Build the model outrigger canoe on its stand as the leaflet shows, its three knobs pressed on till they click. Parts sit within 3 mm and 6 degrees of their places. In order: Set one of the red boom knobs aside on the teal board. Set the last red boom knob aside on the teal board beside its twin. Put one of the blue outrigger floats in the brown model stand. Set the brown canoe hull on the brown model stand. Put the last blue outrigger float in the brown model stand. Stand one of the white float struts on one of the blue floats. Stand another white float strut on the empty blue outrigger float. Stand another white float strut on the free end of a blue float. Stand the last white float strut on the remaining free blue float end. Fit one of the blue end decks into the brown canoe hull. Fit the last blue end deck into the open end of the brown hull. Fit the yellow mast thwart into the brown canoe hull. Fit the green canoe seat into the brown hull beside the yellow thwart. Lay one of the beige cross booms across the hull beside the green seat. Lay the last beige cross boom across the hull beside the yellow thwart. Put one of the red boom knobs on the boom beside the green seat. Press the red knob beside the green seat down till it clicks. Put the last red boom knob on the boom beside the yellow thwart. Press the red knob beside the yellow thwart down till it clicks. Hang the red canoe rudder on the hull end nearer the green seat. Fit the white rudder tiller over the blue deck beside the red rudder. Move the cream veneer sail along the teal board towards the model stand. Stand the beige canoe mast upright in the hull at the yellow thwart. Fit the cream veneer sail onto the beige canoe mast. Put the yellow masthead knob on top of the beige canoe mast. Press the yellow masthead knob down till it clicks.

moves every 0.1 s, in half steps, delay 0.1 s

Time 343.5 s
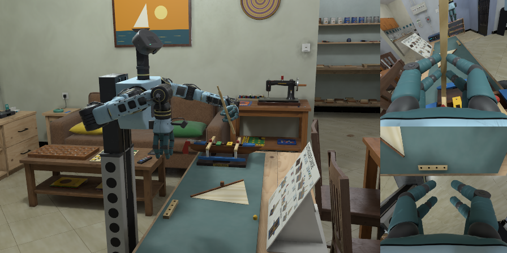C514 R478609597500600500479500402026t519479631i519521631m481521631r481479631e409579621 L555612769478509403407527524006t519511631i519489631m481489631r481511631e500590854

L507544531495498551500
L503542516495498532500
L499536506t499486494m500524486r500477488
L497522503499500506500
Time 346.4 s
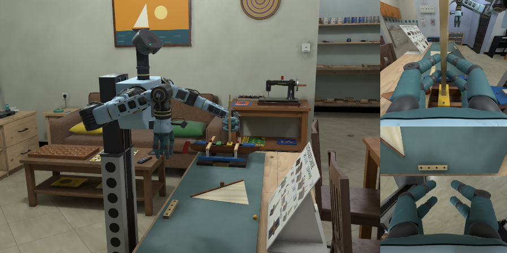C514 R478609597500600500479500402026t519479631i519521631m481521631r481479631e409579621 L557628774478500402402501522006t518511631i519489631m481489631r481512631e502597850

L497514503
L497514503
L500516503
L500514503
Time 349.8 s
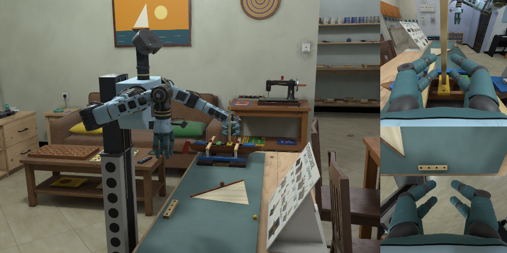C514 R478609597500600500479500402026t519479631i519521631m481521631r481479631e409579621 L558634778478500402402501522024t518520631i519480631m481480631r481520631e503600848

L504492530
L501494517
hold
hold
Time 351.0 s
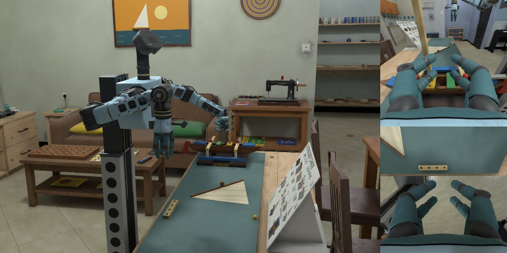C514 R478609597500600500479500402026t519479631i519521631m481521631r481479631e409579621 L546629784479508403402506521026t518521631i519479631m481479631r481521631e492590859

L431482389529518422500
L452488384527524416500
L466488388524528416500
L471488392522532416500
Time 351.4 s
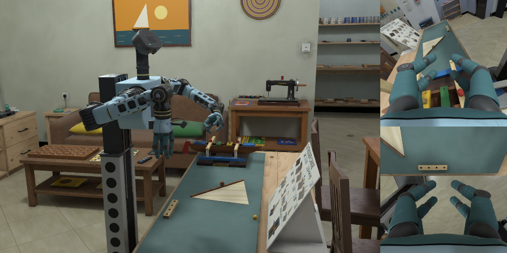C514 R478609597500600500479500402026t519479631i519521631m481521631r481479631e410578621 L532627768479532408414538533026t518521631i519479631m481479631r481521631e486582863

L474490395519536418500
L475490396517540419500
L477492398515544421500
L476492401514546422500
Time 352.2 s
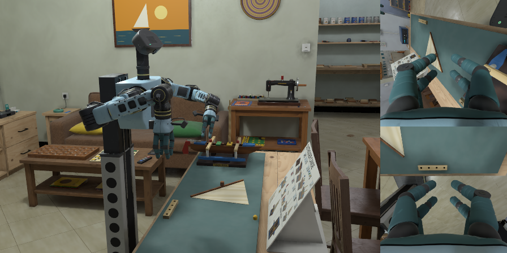C514 R478609597500600500479500402026t519479631i519521631m481521631r481479631e409578621 L523625734484564425496576565026t518521631i519479631m481479631r481521631e507592848

L476496404491558432500
L475496402487560433500
L476496401487560433500
L478498400487560433500
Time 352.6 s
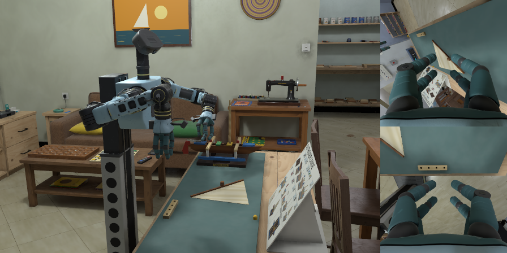C514 R478609597500600500479500402026t519479631i519521631m481521631r481479631e409578621 L519625718485567427545570555026t518521631i519479631m481479631r481521631e517595834

L485504396487560433500e543504398
L497512392487560433500e538500394
L517522391486560435500e530500394
L537536393486560435500
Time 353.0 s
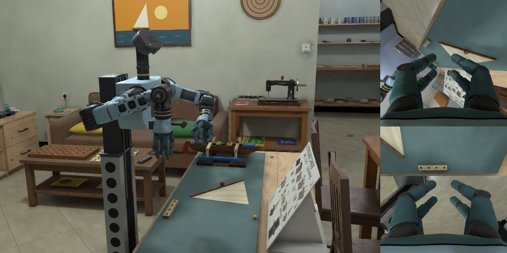C514 R478609597500600500479500402026t519479631i519521631m481521631r481479631e409578621 L517626701485567428583548528026t518521631i519479631m481479631r481521631e524597817

L565552399486558435500
L585566405487556436500
L594576419490542449500
L587582432494528467500
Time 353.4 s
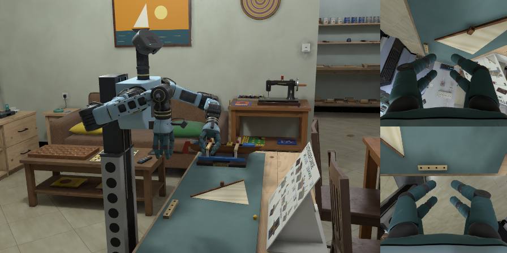C514 R478609597500600500479500402026t519479631i519521631m481521631r481479631e409579621 L525633683484567427599515493026t518521631i519479631m481479631r481521631e526598799

L566582454496512483500
L541578474497504493500
L522562490
L510546500
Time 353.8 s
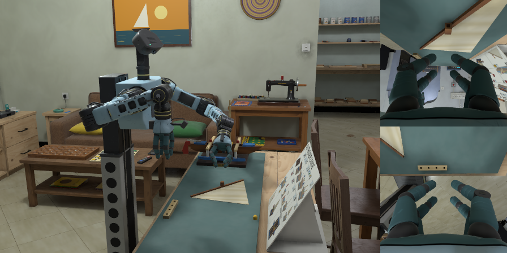C514 R478609597500600500479500402026t519479631i519521631m481521631r481479631e409579621 L536646673484567427598501479026t518521631i519479631m481479631r481521631e523603786

L504526502
hold
hold
hold
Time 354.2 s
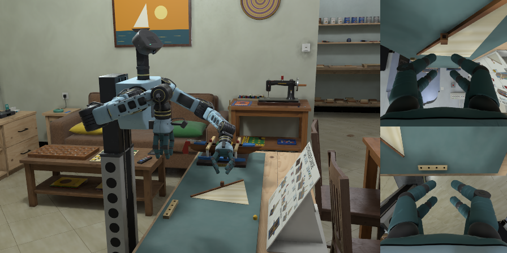C514 R478609597500600500479500402026t519479631i519521631m481521631r481479631e409579621 L538652672485567427598500480026t518521631i519479631m481479631r481521631e522605785

hold
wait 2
L496520495
L494540487
L493552482
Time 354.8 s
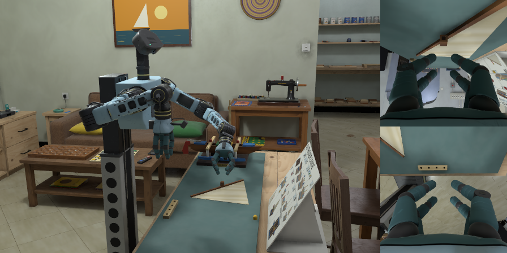C514 R478609597500600500479500402026t519479631i519521631m481521631r481479631e409579621 L538654672485567427598500480026t518521631i519479631m481479631r481521631e521606784

L493552482
L494540487
L495528494
L497514497
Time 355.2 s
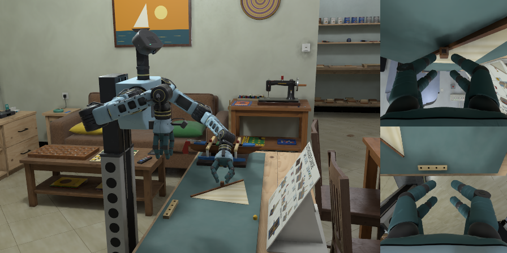C514 R478609597500600500479500402026t519479631i519521631m481521631r481479631e409579621 L537662669485567427598500480026t518521631i519479631m481479631r481521631e518609779

hold
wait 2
L497498503
hold
hold
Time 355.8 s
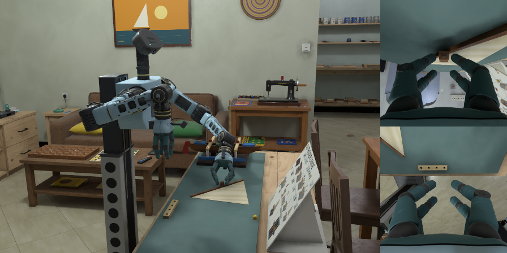C514 R478609597500600500479500402026t519479631i519521631m481521631r481479631e409579621 L537663668485567427598500480026t518521631i519479631m481479631r481521631e517610778

hold
Lt500495500i500506500m500505500r500495500
hold
Lt500495500
Lt500495500i500506500m500505500r500495500
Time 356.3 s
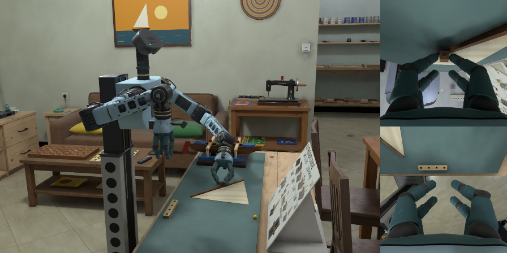C514 R478609597500600500479500402026t519479631i519521631m481521631r481479631e409579621 L537663668485567427598500480018t518517631i519483631m481483631r481517631e517610778

Lt500495500i500506500m500505500r500495500
Lt500499500i500501500r500495500
Lm500505500r500495500
Lm500505500r500495500
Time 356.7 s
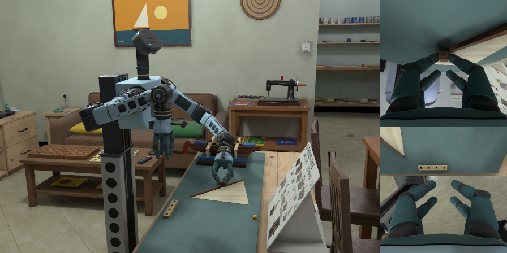C514 R478609597500600500479500402026t519479631i519521631m481521631r481479631e409579621 L537663668485567427598500480014t518515632i519485632m481487631r481512631e517610778

Lm500505500r500495500
Lm500505500r500495500
Lm500505500r500495500
Lt500493498i500510497m500507497r500493497
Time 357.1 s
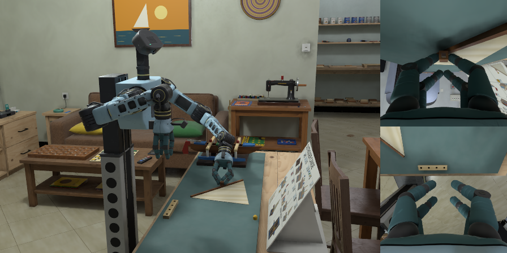C514 R478609597500600500479500402026t519479631i519521631m481521631r481479631e409579621 L537663668485567427598500480014t518515632i519485632m481492631r481507631e517610778

Lt500484493i500525488m500520488r500480488
Lt500476487i500536478m500531477r500469477
Lt500475485i500537474m500533474r500467474
Lt500475486i500538475
L500488503t500476487m500532475
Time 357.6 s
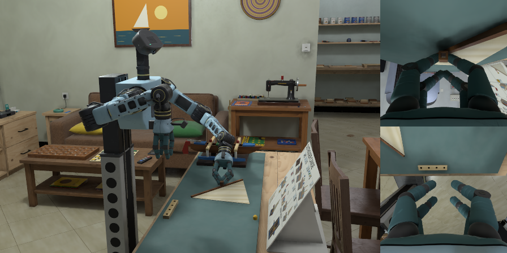C514 R478609597500600500479500402026t519479631i519521631m481521631r481479631e409579621 L537663668485567427598500480009t518512630i519487631m481495630r481505630e517610778

L500468503
L498444504
L495422507500500497500
L488402520500508490500
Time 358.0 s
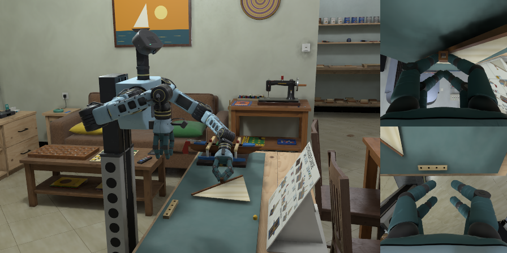C514 R478609597500600500479500402026t519479631i519521631m481521631r481479631e409579621 L537658668485567427598500480009t518512630i519487631m481495630r481505630e518608779

L474382541497522477500
L460378571494536464500
L444388599492546452500
L432406617492554445500
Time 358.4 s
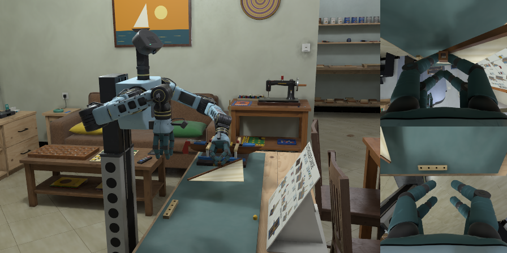C514 R478609597500600501479501402026t519479631i519521631m481521631r481479631e409579621 L533640675486567427594486469009t518512630i519487631m481495630r481505630e525600789

L427420623492558439500
L429430619491562438500
L433436614492564437500
L436440608492564437500
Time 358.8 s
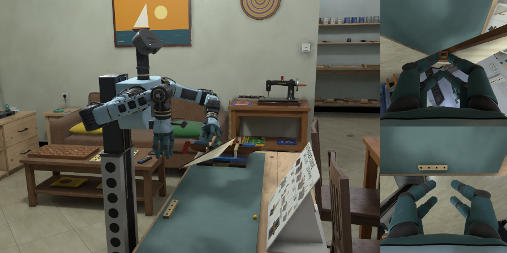C514 R478609597500600500479501402026t519479631i519521631m481521631r481479631e409579621 L523626695487568428570455444009t518512630i519487631m481495630r481505630e527593809

L439442606494564438500
L446442605492564439500
L456440605492564439500
L469438605491564438500
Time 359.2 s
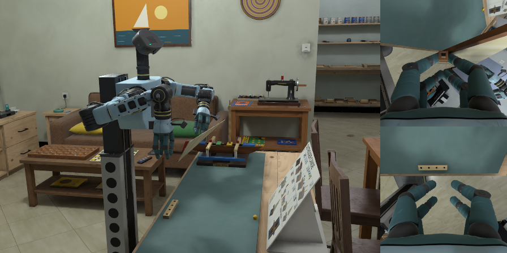C514 R478609597500600500479501402026t519479631i519521631m481521631r481479631e409579621 L514617712486570430528435430009t518512630i519487631m481495630r481505630e524587825

L484436603492564439500
L501436602492566439500
L515434601492566439500
L533434597492566439500
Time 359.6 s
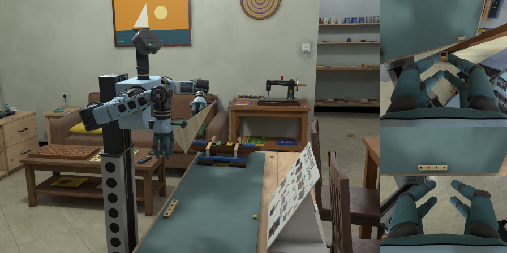C514 R478609597500600500479501402026t519479631i519521631m481521631r481479631e409579621 L512607729486571431479430432009t518512630i519487631m481495630r481505630e516582841

L547434593491566441500
L562436589491566441500e456478541
L574438584491566441500i500538474
L585436583491566441500
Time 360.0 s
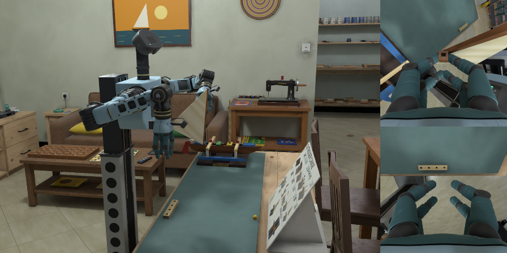C514 R478609597500600500479501402026t519479631i519521631m481521631r481479631e409579621 L520596744486572432435442452009t518512630i519487631m481495630r481505630e507578851

L592434582491566441500
L601432586491566441500
L604428591491566441500
L606430592490562444500
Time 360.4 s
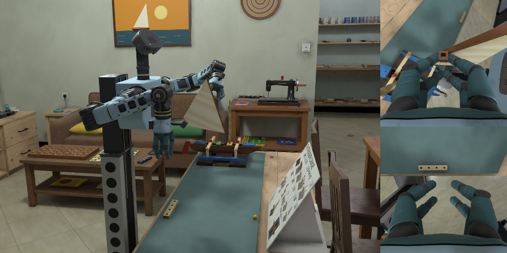C514 R478609597500600500479500402026t519479631i519521631m481521631r481479631e409579621 L536586757485573434407467484009t518512630i519487631m481495630r481505630e505576852

L604434591492556449500
L590460579493546459500
L568498558495534468500
L543526537496522480500
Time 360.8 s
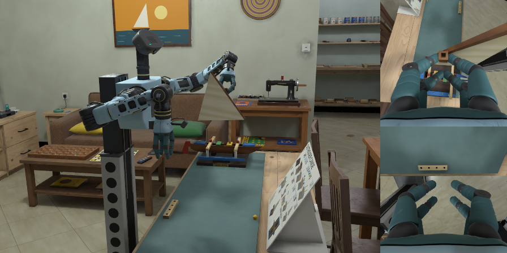C514 R478609597500600500479500402026t519479631i519521631m481521631r481479631e409579621 L552577770485574434401493514009t518512630i519487631m481495630r481505630e509575849

L522536521498512488500
L509528511
hold
hold
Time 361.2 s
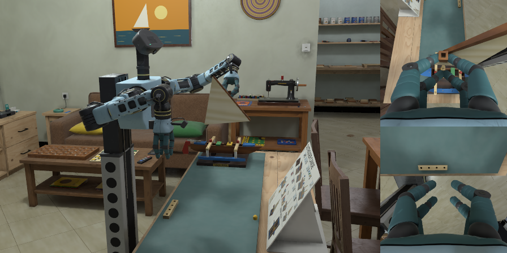C514 R478609597500600500479500402026t519479631i519521631m481521631r481479631e409579621 L557582774485574435402500522009t518512630i519487631m481495630r481505630e509577849

hold
hold
L496512501499498496500
L494524499499496493500
L494522499499496493500
